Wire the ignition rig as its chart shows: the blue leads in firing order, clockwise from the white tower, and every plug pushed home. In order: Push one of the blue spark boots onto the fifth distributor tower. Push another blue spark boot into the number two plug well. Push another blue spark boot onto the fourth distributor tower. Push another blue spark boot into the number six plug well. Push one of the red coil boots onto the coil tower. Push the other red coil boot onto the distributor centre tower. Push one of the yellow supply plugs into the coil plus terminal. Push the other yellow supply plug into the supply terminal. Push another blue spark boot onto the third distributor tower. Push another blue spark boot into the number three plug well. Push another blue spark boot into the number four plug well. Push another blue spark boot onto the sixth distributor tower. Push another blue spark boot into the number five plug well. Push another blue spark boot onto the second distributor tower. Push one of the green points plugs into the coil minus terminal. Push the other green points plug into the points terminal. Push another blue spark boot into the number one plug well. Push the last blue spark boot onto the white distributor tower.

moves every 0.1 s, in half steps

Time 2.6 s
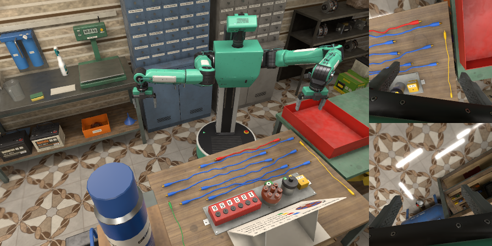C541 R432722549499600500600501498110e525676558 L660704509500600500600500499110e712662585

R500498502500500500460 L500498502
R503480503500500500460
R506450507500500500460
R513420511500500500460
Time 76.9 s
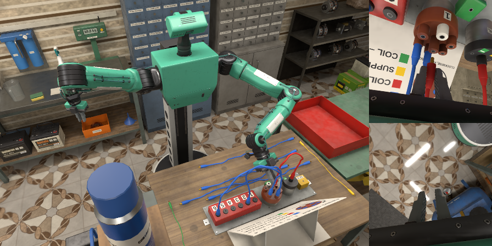C541 R342725523500600500599500484017e386616461 L600743421542571443581500559015e636692523

hold
L500502502
L500506502
L501508504
L501510504
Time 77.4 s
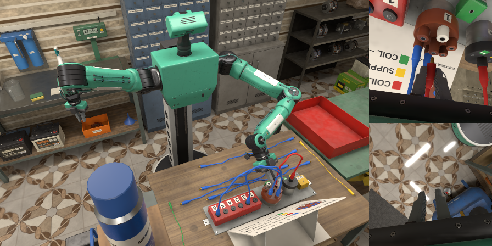C541 R342725523500600500599500484017e386616461 L600745421542571443581500559015e636693523

L503510503
L502510502
L500510502
L500510502
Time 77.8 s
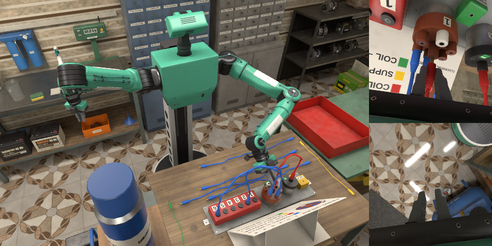C541 R342725523500600500599500484017e386616461 L600747421542571443581500559015e635694523

L502510502
L500514502
L500514502
L500516502
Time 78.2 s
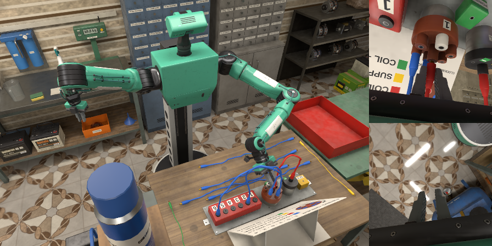C541 R342725523500600500599500484017e386616461 L600749421542570443581500559015e635695523

L500516502
L500520502
L502524502
hold
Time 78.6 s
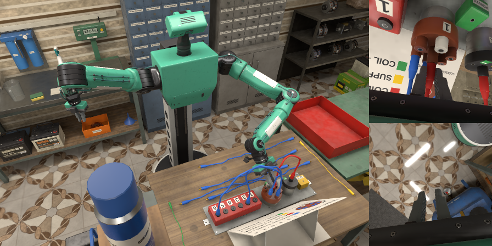C541 R342725523500600500599500484017e386616461 L600750421542570442581500559015e635697523

hold
L500506502
L499500504502500502510
L499498504502500502506
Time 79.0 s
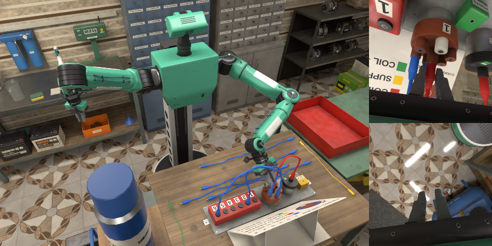C541 R343725523500600500599500484017e386616461 L600751421542570443581500559023e635697523

hold
hold
L499494504e502492498
L496488509e504490499
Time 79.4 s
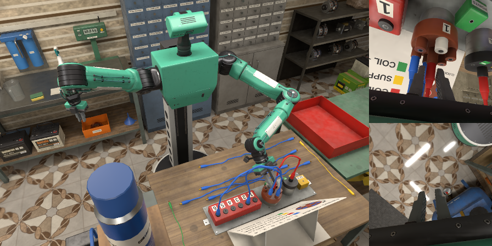C541 R342725523500600500599500484017e386617461 L600750421542571443581500559021e635696523

L491478516e507488503
L482458531
L479442542500502500500
L496448552502514502500
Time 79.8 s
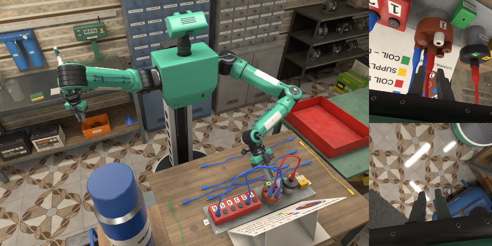C541 R342725523500600500599500484017e386617461 L596741428540571442582500557021e637693525

L523468556507524505500
L555496559521526512500e552460583
L571514560535524519500
L575522561544522521500
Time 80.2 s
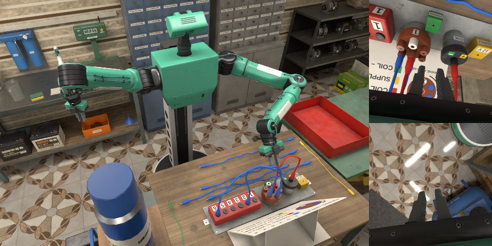C541 R343725523500600500599500484017e386617461 L607741440523584451591499541021e647685541

L573524561548518520514
L577526567550516519500
L582526572549514518500
L585528577549514516500e510482526
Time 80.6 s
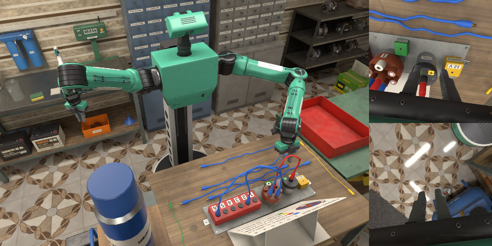C541 R343725523500600500599500484017e386617461 L624747454506598482595500530035e651680551

L589530582548516514500
L591528584548514512500
L587530585545512510500
L587530587545512508500
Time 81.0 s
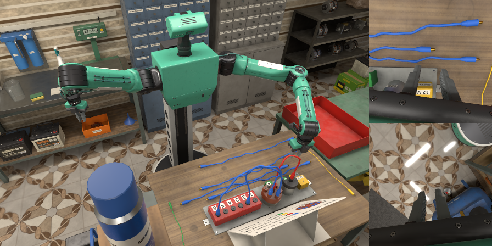C541 R343725523500600500599500484017e386617460 L640752470498599511598500521035e652679554

L587530587545510508500
L586532587547508508500e494506481
L584534588548506505500
L581534584546504504500
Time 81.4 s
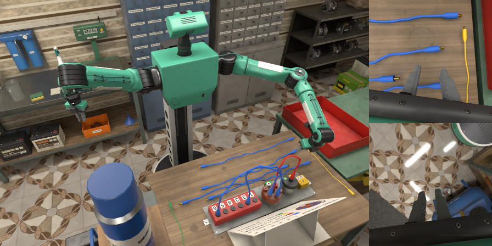C541 R343725523500600500599500484017e386616461 L661760490492588547599501515035e651681552

L576536583544502504500
L566536575538502504500
L553536564529502502500
L538536549520502499500
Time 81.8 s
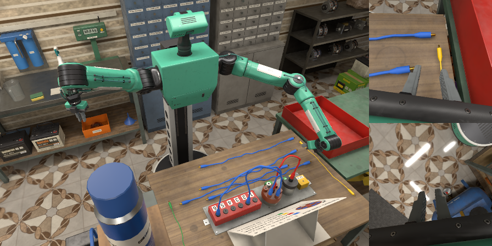C541 R343725523500600500599500484017e386617461 L674768505489574567599501515035e648687546

L524534535512500499500
L510522518506500499500
L504508507
hold
hold
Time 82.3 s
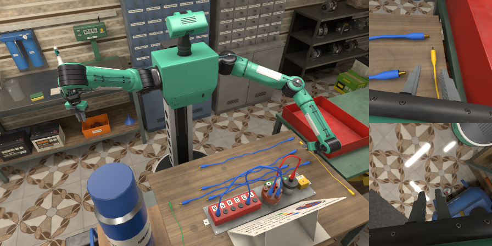C541 R343725523500600500599500484017e386617461 L676772508489571570599500515035e647690544

hold
hold
hold
L498498500
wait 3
L494504528500502500500e509490521
L491510551500504500500
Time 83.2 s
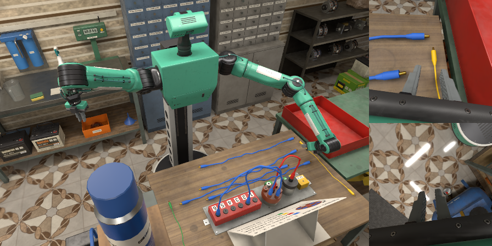C541 R343725523500600500599500484017e386617461 L676772508490571570599500515035e648689546

L492516557500504500500
L493522543500504500500
L496524528
L495522515
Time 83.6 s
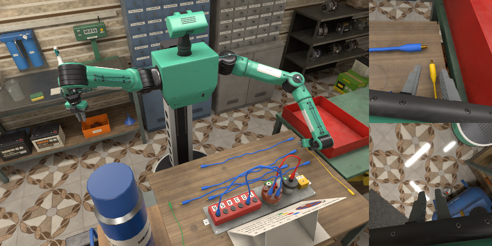C541 R343724523500600500599500484017e386617461 L674776519492571570599500511035e650689554

L497516507
L498510502
L500508502
L498506502
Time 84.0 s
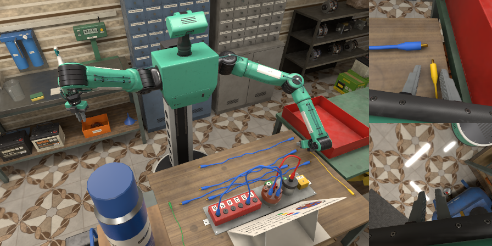C541 R343725523500600500599500484017e386617461 L674779519492570570599500512035e649691553

L498506502498500500465
hold
hold
hold
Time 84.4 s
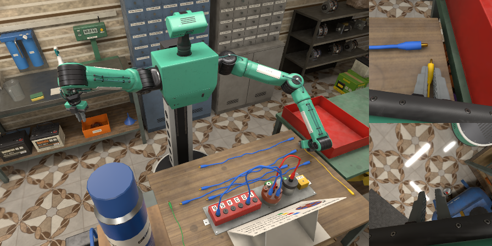C541 R343725523500600500599500484017e386617461 L674779519492571570599500512010e649691553

hold
hold
L484486491492500500500
L468468477481502498500
L457456454467506497500
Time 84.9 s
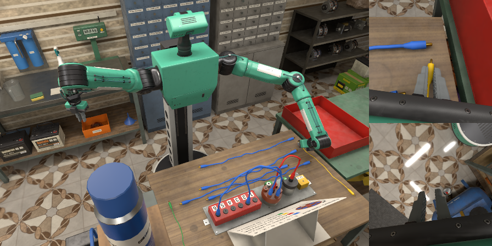C541 R343724523500600500599500484017e386617461 L671777517493575566599500511010e651688557

L448456434456510498500
L445460422450514497500e512464534
L446464414449516499500e508472527
L448466407449518501500
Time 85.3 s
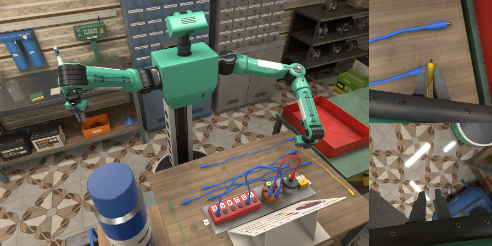C541 R343725523500600500599500484017e386617461 L660769501500593537600500501010e653681565

L449466403449520503500
L448464397450522505500
L447462395450522507500
L449462395448520508500
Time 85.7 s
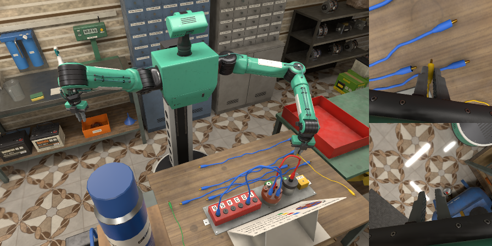C541 R343725523500600500599500484017e386617461 L649761479500600502599500486010e654680567

L451464394449520510500
L455462400449522512500e498504492
L458462405450522514500e498506492
L464460412450520515500e498508492
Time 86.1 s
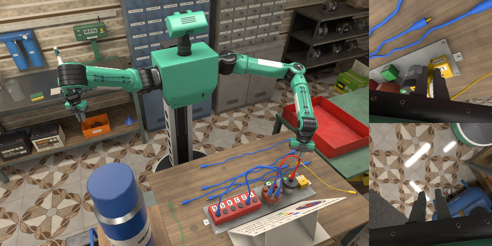C541 R343725523500600500599500484017e386616461 L640753457490594467596500471010e653681566

L468462421453518517500
L474462432456514516500
L478468441462510515500
L482480455470506513500
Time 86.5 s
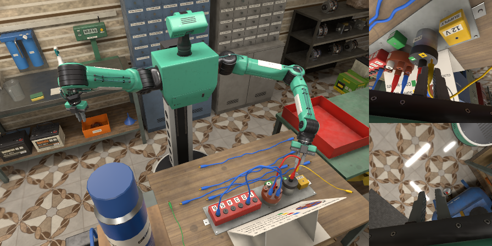C541 R343725523500600500599500484017e386617461 L634746442475578442592500461010e653684565

L486492466479504509500
L494498481489500505500
L497500495
L500500502498500500500
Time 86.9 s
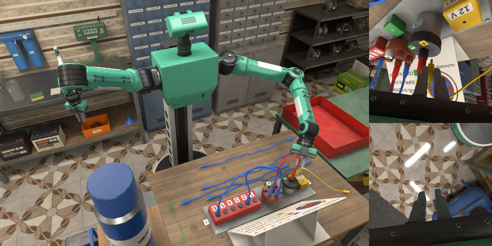C541 R343725523500600500599500484017e386617461 L632745437472571435591500460010e652687563

hold
hold
hold
hold
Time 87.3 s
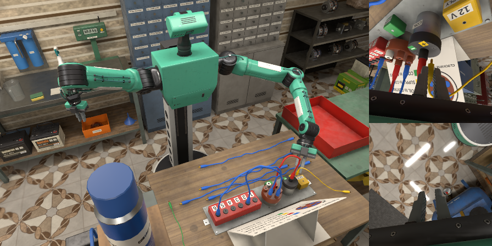C541 R343725523500600500599500484017e386617461 L632745437471571435591500459010e652687564

hold
hold
hold
hold
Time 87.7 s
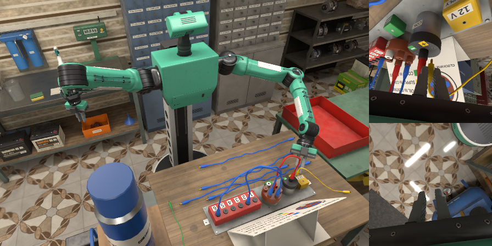C541 R343725523500600500599500484017e386617461 L632745437471571435591500459010e652687564

L498502500
L498506500
L500508500
L500508502
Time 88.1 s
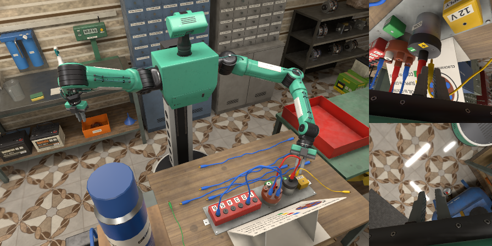C541 R343725523500600500599500484017e386617461 L632747437471571435591500459010e652688563

L498510502
L498510502
L500510502
L500510502
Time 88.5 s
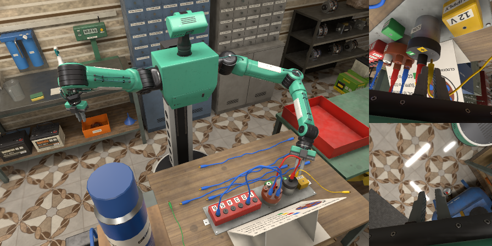C541 R343725523500600500599500484017e386617461 L632749437471571435591500459010e652689563

L498510502
L498510502
L498510502
L500510502
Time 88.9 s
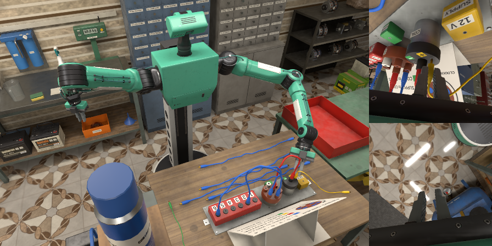C541 R343725523500600500599500484017e386617461 L632752437471571435591500459010e651690563

L500510502
L498512500
L498514500
L498516500
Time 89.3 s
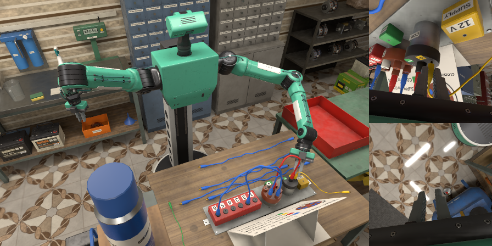C541 R343725523500600500599500484017e386617461 L632753437471570435591499459010e651691562

L498518500
L498520500
L498520500
hold
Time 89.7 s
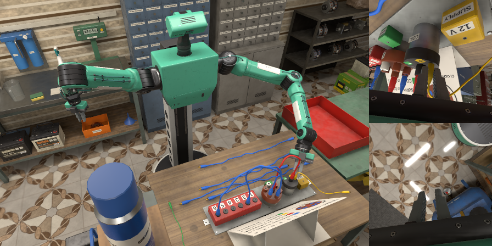C541 R343725523500600500599500484017e386617460 L632755437471570434591499459010e651692562

hold
L498506500
L498500502502500500510
L498498502502500500506
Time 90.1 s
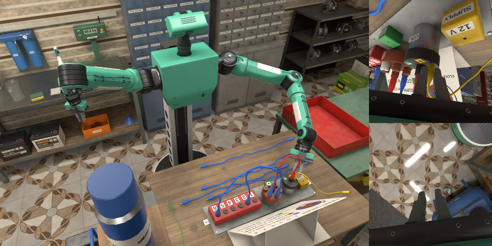C541 R343725523500600500599500484017e386617460 L632755437471570435591500459011e651691562

hold
hold
L501496504
L504488509
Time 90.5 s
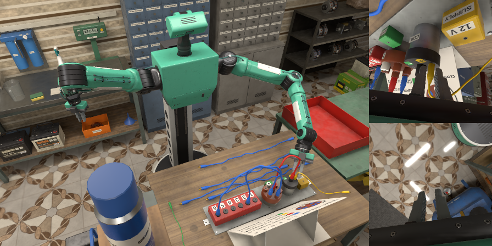C541 R343725523500600500599500484017e386617461 L632755437471571435591500459016e651691562

L508476519
L514456534e511470528
L521442547502502500500
L538436551507506496500
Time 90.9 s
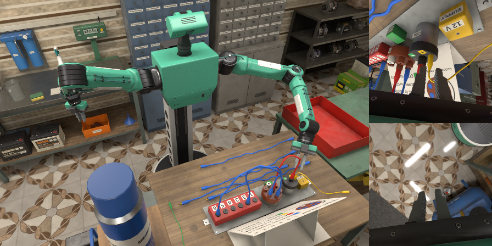C541 R343725523500600500599500484017e386617461 L636745445471572436591500459016e653686569

L552440550517512492500
L561456543529520485500
L565476541538528479500
L569486540541530474500
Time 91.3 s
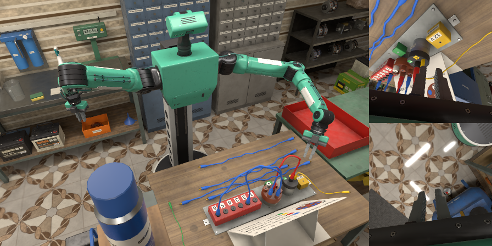C541 R343725523500600500599500484017e386616461 L649737454472586458583500445016e654680570

L575492540540530470500
L580496543540532466500e497478449
L586500546537532465500e497478449
L590502545535530463500e495480462
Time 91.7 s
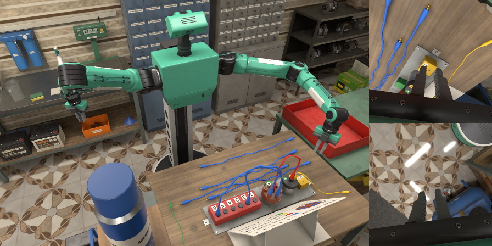C541 R343725523500600500599500484017e386617461 L666736463488599488569499427016e653676561

L590508545532530462500
L593512547532530460500
L595518546529530458500
L597526546524528462500
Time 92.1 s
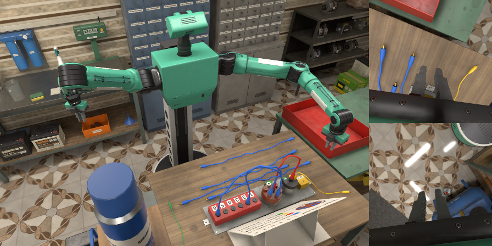C541 R343725523500600500599500484017e386617461 L683739471512599507554500416016e653674557

L596532544519524467500
L583540539511514477500
L560542529e499510494
L533528517501502496500
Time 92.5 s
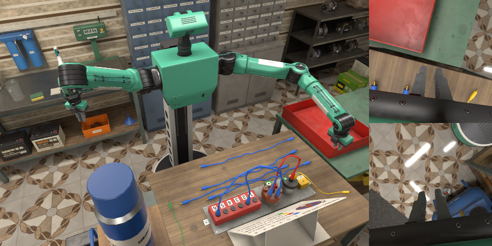C541 R343724523500600500599500484017e386617461 L700747479528595514544500410016e653676557

hold
L498500502
L498498502
B500500499
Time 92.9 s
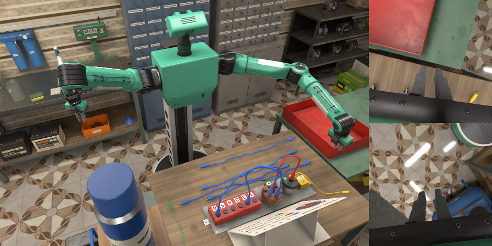C541 R343725523500600500599500484017e386616461 L701748479529595514543500410016e653676557

B500500490
B500500473
B500499455
B499499444
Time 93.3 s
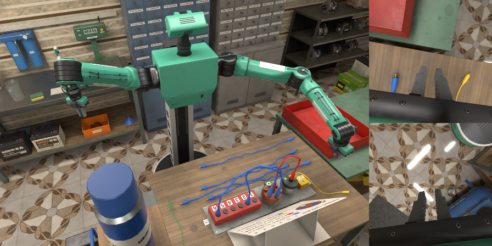C541 R339724537500600500597500475017e378616469 L692749460530595511535500406016e651676545

B499499439
B499499442
B500499451
B500499467
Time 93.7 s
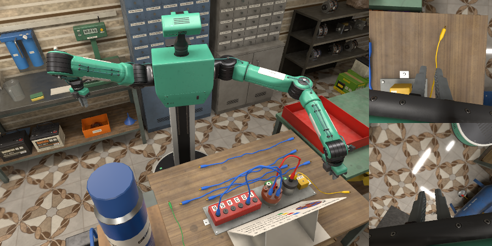C541 R335725561500600500592500460017e362616489 L672748430532595506520500402016e644676519

hold
hold
hold
hold
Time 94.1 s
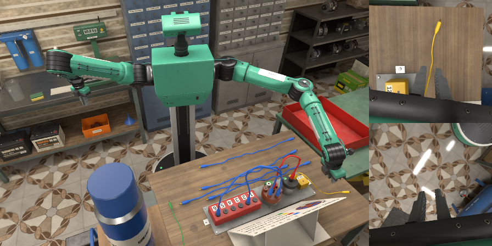C541 R335724563500600500591500459017e360616492 L670748428532595506518500402016e643676515

hold
L500500502500500498500
L515510503503504487500
L534524505504510472500
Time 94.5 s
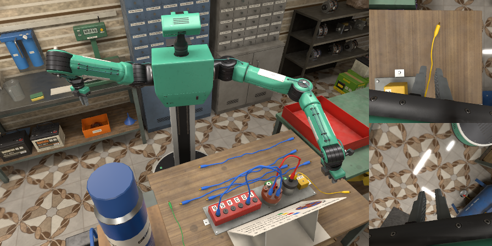C541 R335725563500600500591500459017e360616492 L672750428538592507517500401016e643676514

L546544506505516460500
L553558506504518454500
L552566504504518456500
L550566505502516463500
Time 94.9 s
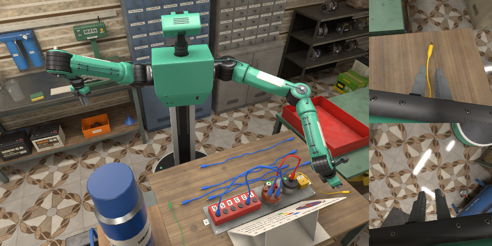C541 R335725563500600500591500459017e360616492 L683763429565576503504501400016e641681512

L538562504501512477500
L528550506500506490500
L515528503
hold
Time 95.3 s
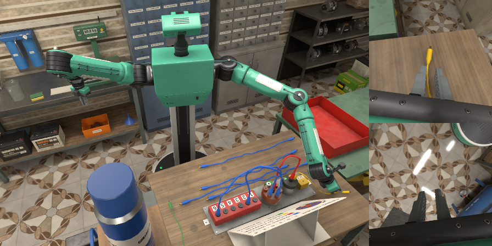C541 R335724563500600500591500459017e360616492 L689772429570571501501501400016e638688510

hold
hold
hold
L528502506
L553508508
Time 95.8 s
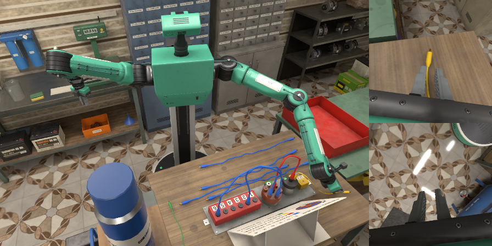C541 R335725563500600500591500459017e360616492 L693772430571571501501501400016e638688510

L554516510e489512486
L538522506
L526522504
L515522503
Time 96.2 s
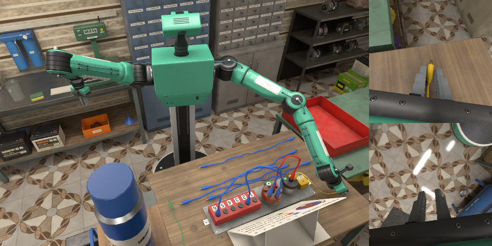C541 R335725563500600500591500459017e360616492 L700777431570571501501501400016e635691507

L506516501
L502510502
L498506502
L498506502
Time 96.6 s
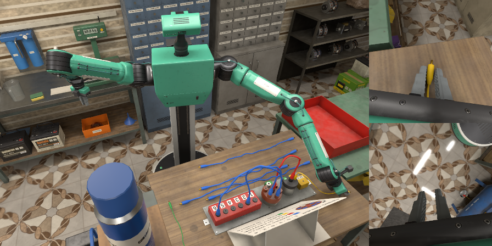C541 R335725563500600500591500459017e360616492 L701779431571571501501500400016e634693506

hold
hold
hold
L498504502500500500484
hold
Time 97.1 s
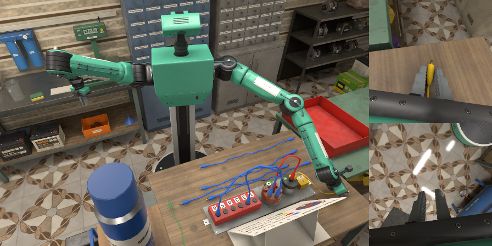C541 R335725563500600500591500459017e360616492 L701779431571570500501500400012e634694506

hold
hold
hold
hold
L491478504500500508500
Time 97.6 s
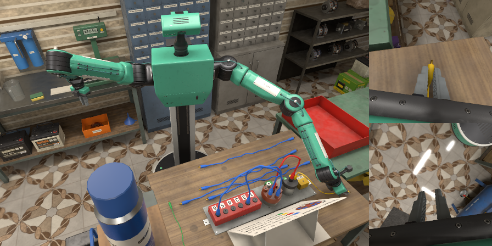C541 R335725563500600500591500459017e360616492 L701779431571570500501500400010e634694506

L481452506500500516500
L472440513499498531500
L460446515500498545500
L454454515500498553500
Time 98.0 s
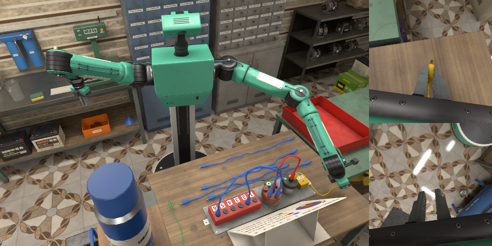C541 R335725563500600500591500459017e360616492 L694768433551586501501500400010e641685514

L452462513500498555500
L450470514500496555500
L448472514498496556500e508488506
L444474515498496556500
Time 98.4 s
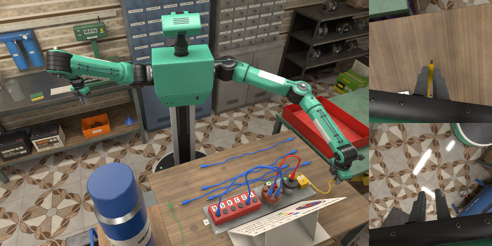C541 R335725563500600500591500459017e361616492 L683763435514599501504500400010e643682518

L441472513498498556500
L440478514498498556500
L440480514496496556500
L440484514496496556500
